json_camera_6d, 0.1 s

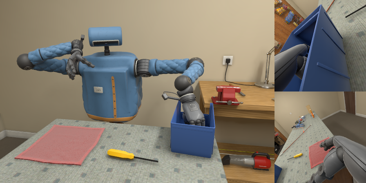R -280 -114 1011, 70 65 -30, -64 39 -66, 96, tips 17 -13 122, 29 106 123, 6 107 125, -18 107 121. L 229 180 813, 14 94 33, -20 -30 93, 25, tips 17 -19 123, 26 -77 125, 6 -44 74, -13 -40 66. Camera 452, -3 -95 -31
{"right": {"position": [-0.280, -0.114, 1.011], "rotation": [0.315, -0.658, -0.684, -0.640, 0.385, -0.664], "gripper": 0.096, "thumb": [0.017, -0.013, 0.122], "index": [0.029, 0.106, 0.123], "middle": [0.006, 0.107, 0.125], "ring": [-0.018, 0.107, 0.121]}, "left": {"position": [0.229, 0.180, 0.813], "rotation": [-0.970, 0.194, -0.149, -0.203, -0.296, 0.934], "gripper": 0.025, "thumb": [0.017, -0.019, 0.123], "index": [0.026, -0.077, 0.125], "middle": [0.006, -0.044, 0.074], "ring": [-0.013, -0.040, 0.066]}}

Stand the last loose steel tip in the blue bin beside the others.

{"right": {"position": [-0.280, -0.114, 1.011], "rotation": [0.314, -0.659, -0.684, -0.640, 0.385, -0.665], "gripper": 0.096, "thumb": [0.017, -0.013, 0.122], "index": [0.029, 0.106, 0.124], "middle": [0.006, 0.107, 0.125], "ring": [-0.018, 0.107, 0.121]}, "left": {"position": [0.229, 0.180, 0.813], "rotation": [-0.970, 0.194, -0.149, -0.203, -0.296, 0.933], "gripper": 0.023, "thumb": [0.017, -0.018, 0.123], "index": [0.026, -0.073, 0.125], "middle": [0.006, -0.044, 0.074], "ring": [-0.013, -0.040, 0.066]}}
